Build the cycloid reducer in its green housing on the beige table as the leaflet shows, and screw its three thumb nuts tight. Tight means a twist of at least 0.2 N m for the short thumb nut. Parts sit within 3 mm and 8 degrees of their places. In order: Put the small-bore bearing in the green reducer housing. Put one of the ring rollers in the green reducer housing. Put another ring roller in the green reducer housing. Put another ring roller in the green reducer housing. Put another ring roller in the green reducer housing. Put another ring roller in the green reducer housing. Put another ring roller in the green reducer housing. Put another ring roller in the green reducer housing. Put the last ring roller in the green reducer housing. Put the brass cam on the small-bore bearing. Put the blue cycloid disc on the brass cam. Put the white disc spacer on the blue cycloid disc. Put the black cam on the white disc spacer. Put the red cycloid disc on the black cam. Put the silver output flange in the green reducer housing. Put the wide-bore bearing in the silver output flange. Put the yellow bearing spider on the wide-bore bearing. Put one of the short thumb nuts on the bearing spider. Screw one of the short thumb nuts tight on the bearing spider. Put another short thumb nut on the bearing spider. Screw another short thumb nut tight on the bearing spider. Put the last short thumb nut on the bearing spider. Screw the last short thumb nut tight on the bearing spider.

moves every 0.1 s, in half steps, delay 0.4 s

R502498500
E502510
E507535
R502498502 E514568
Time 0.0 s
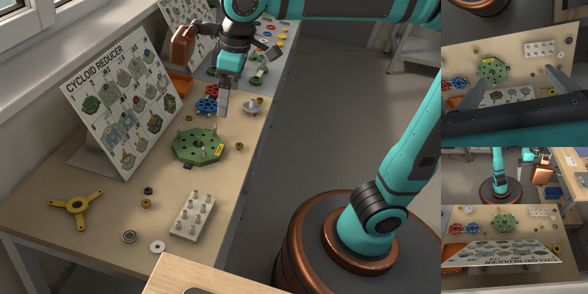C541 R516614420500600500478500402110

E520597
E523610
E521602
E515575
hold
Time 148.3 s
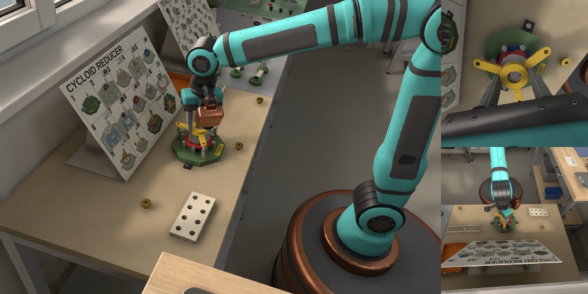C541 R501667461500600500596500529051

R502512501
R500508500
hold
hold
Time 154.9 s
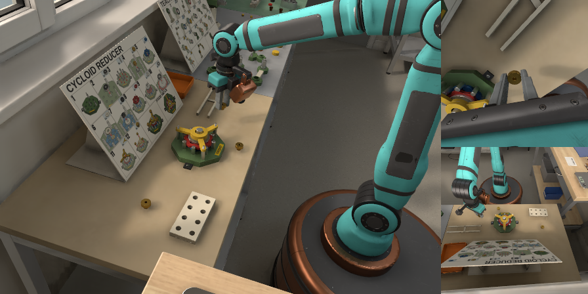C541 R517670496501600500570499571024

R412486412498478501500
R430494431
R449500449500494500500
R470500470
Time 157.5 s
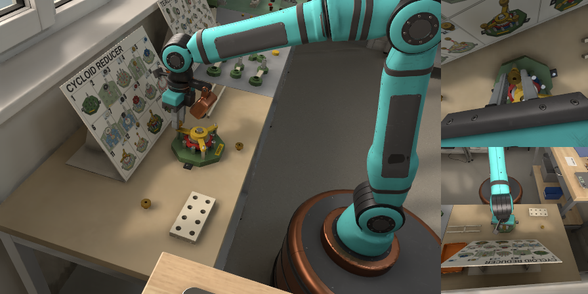C541 R485668466500600500541500591024

R501504498499646502500
R501504498500646500500
R500504500500646500500
R500504500500646500500
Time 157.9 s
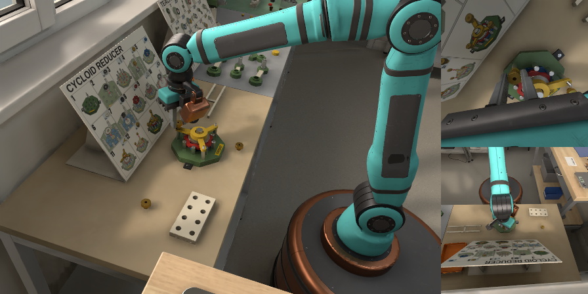C541 R485668466500600500584500554024

R500504500500646502500
R500504500501646502500
R500504500501648502500
R500502500500648503500
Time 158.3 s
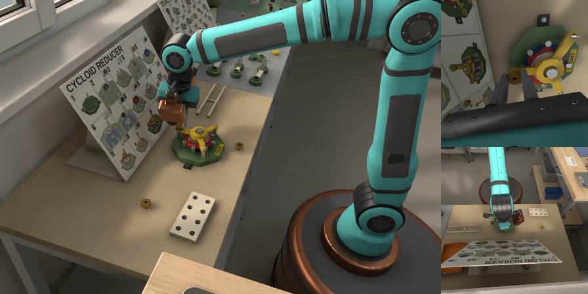C541 R485668466500600500597500476024

R500502500501646503500
R500502500499646502500
R500502500500646500500
R500502500500648500500
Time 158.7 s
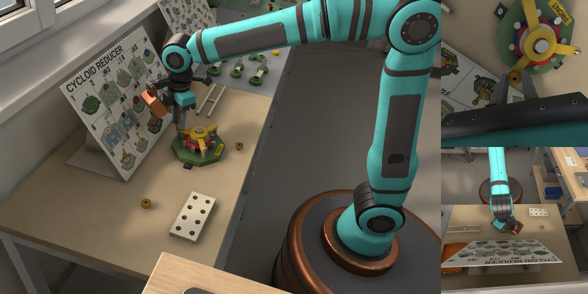C541 R485668466501600500558500419024

R500502500500646500500
R500502500500646500500
R500502500500646500500
R500502500500648500500
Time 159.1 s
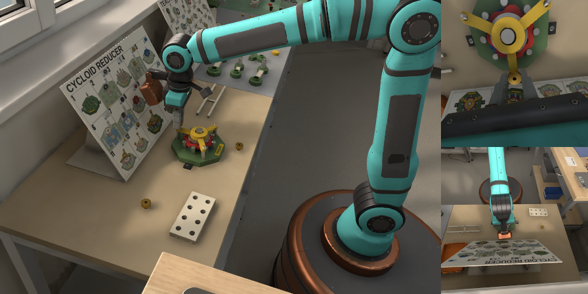C541 R485668466500600500471500404024

R500502500502648501500
R500502500502646501500
R500502500500646500500
R500502500500646500500
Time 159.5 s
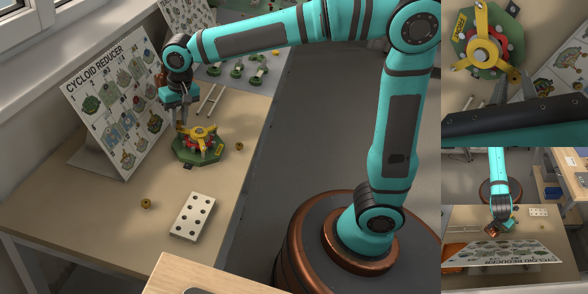C541 R485668466500600500410500455024

R500502500500646500500
R500502500500646500500
R500502500500646500500
R500502500500626500500
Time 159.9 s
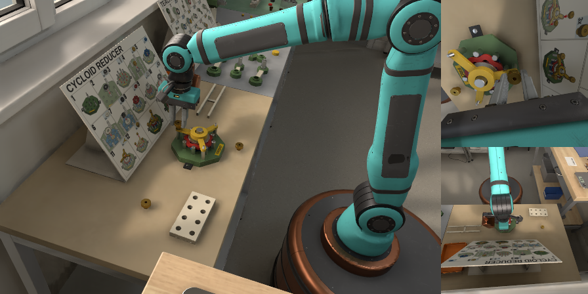C541 R485668466500600500406500535024

R502502501500584500500
hold
hold
hold
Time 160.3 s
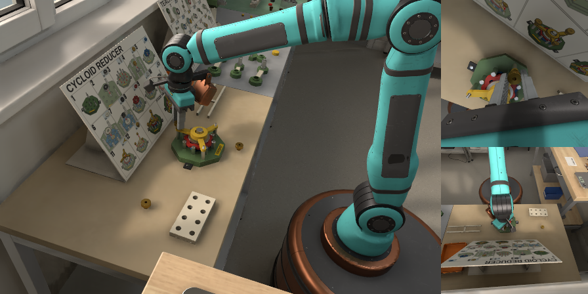C541 R485668466500600500461500592024

hold
R502498500
hold
hold
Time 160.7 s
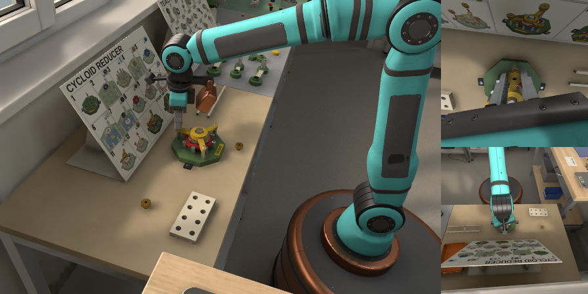C541 R485668466500600500495500600024

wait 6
R502500500500456500510
R502502500500410500508
R502502500500372500500
R500500500500360500500
R501498498500356500500
R501498498500356500500
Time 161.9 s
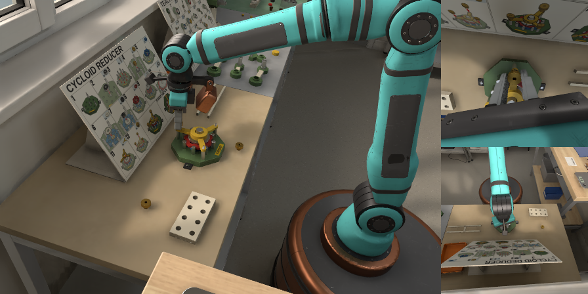C541 R485668466500600500492500600025

R501498499500354500500
R502498499500354500500
R502498499500354500500
R502500500500356500500
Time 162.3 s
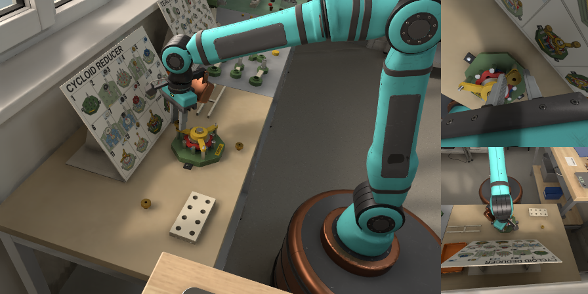C541 R485669466500600500427500569032

R502500500500356502500
R502500501499356502500
R502498501499354502500
R502498501500354500500
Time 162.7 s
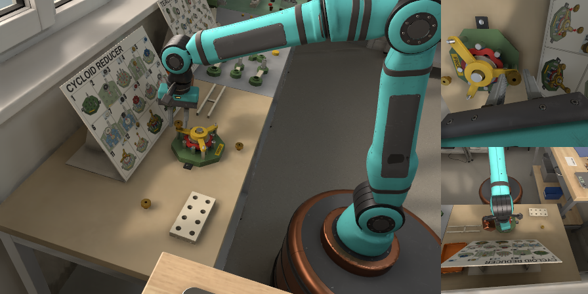C541 R485669466500600500400500494032

R500498500500354500500
R502498499500354500500
R502498499500356500500
R502498500500356500500
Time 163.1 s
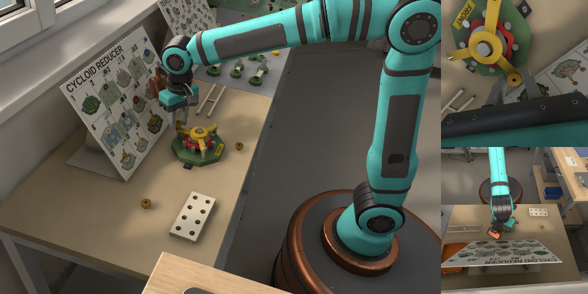C541 R485670466500600500436500424032

R502498500500356500500
R502498501500354500500
R502498501500354500500
R503498500500354500500
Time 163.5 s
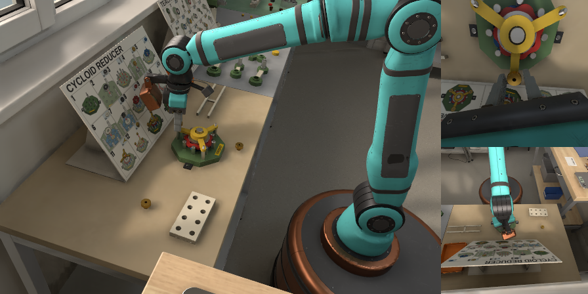C541 R485670466500600500512500401032

R502498499500354500500
R502498499500354500500
R500498500500356500500
R500498500500356498500
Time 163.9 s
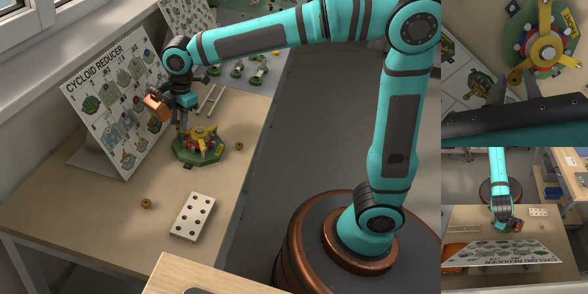C541 R485670466500600501580500440032

R500498500500356498500
R502498501501354498500
R503498499500396500468
R503498500500480500500
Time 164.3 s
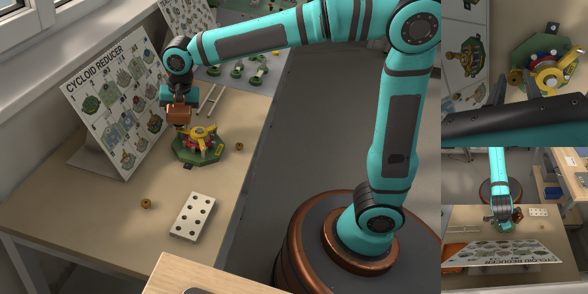C541 R485670466499600500598501518032

R502498499500564500500
R502498499500618500500
R502498499500640500500
R501498498500646500500
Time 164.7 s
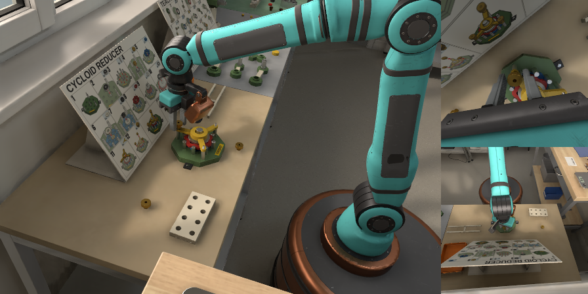C541 R485670466500600500563500577032

R501498498500646500500
R501498498500646500500
R500498498500644502500
R500498500500644502500
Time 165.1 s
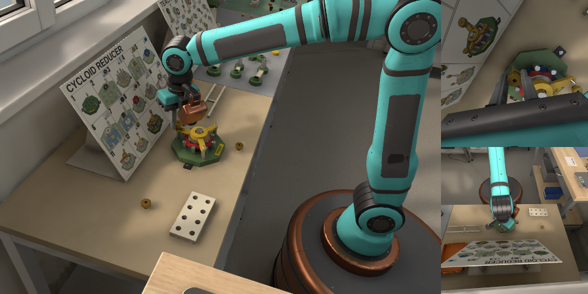C541 R485670466500600500588500547024

R500498500501644502500
R500498500500646500500
R500498500501646501500
R500498500502646501500
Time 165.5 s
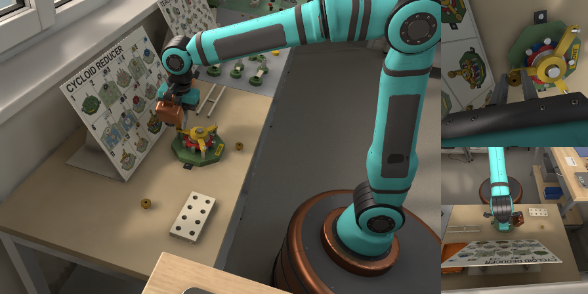C541 R485670466500600500595500468024

R500498500501646503500
R500498500500646502500
R500498500500646502500
R500498500500644500500
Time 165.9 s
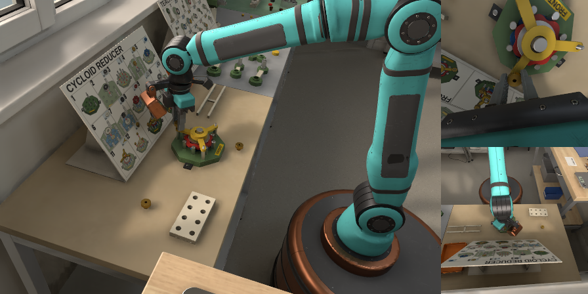C541 R485670466501600500542500409024

R500498500500644500500
R500498500500646500500
R500498500500646500500
R500498500500646500500
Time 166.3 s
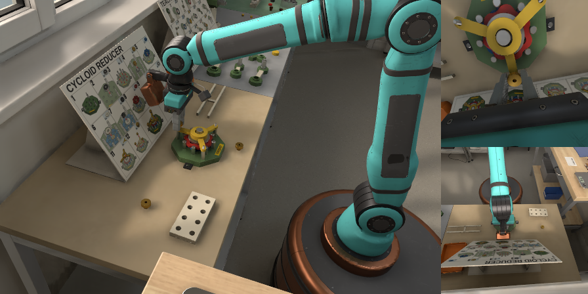C541 R485670466500600500472500404024

R500498500500646500500
R500498500500646500500
R500498500500644500500
R500498502500644500500
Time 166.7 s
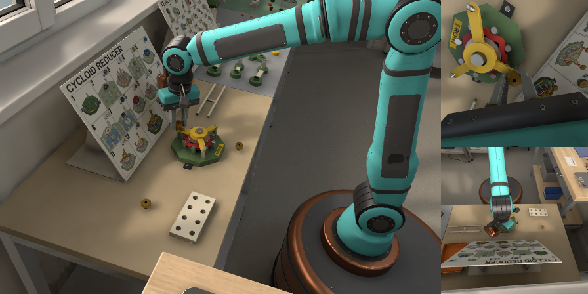C541 R485670466500600500407500464024

R501498502500644500500
R501498502500646500500
R501498501500644500500
R502498501500610500500
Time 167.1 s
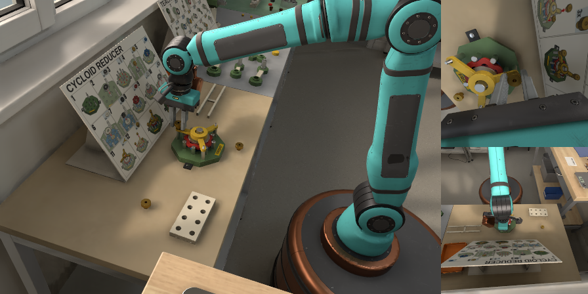C541 R485670466500600500410500543024

R502498501500564500500
hold
hold
R502498500500502500500
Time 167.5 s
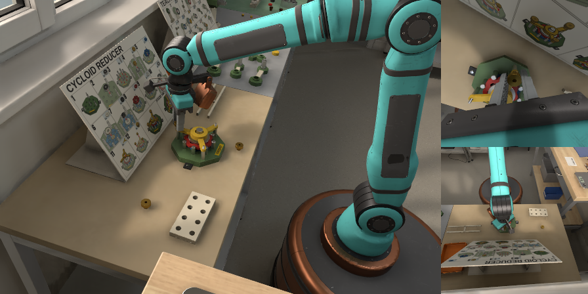C541 R485670466500600500469500595024

hold
hold
R502498500500456500510
R502498500500410500508
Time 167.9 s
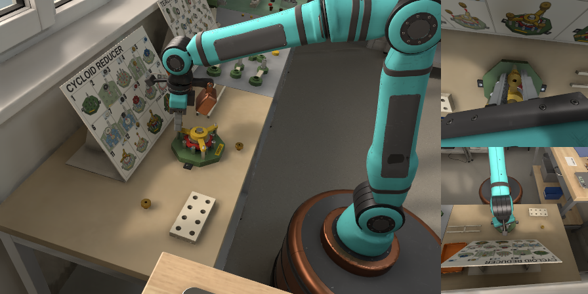C541 R485670466500600500496500600024

R502498500500372500500
R502498500500358500500
R503498499500356500500
R501498498500354500500
R501496499500354500500
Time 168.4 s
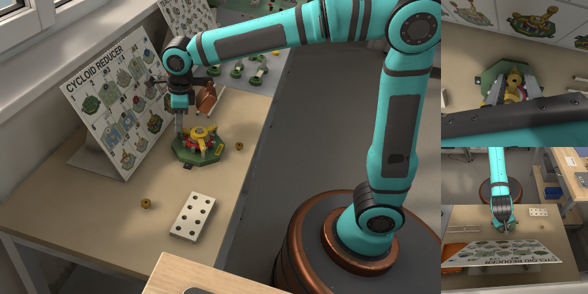C541 R485670466500600500487500599034

R502496499501354502500
R502498499501356502500
R502498500500356502500
R502498500500354500500
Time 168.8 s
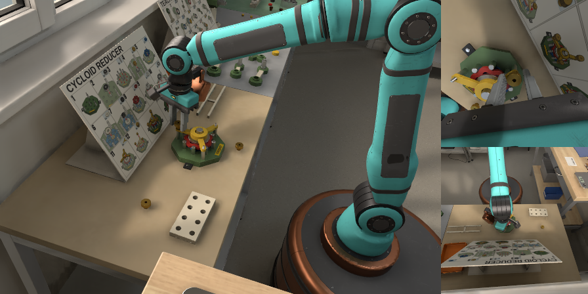C541 R485670466500600500415500553032

R502498501500354500500
R502498501500354500500
R500498500500356500500
R502496499500356500500
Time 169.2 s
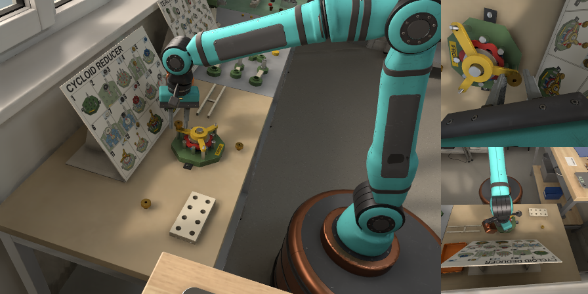C541 R485670466500600500403500474032

R502496499500356500500
R502496499501354502500
R502498500500354502500
R502498500500354500500
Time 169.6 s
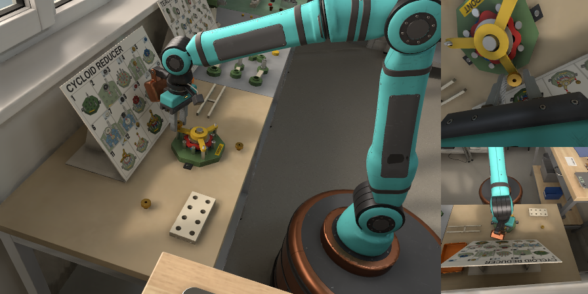C541 R485670466500600500453500412032

R502498501500354500500
R502498501498354499500
R501498501499356499500
R502498499500356500500
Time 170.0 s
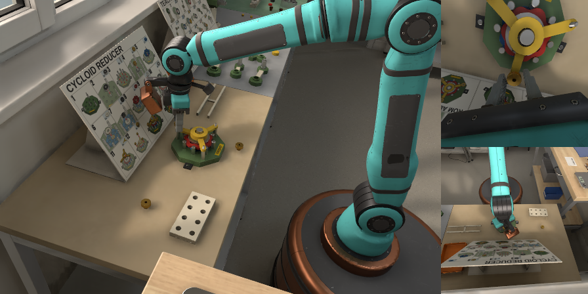C541 R485670466500600501531501405032

R502498499500356500500
R502496500500354500500
R502496500500354500500
R500498500500354500500
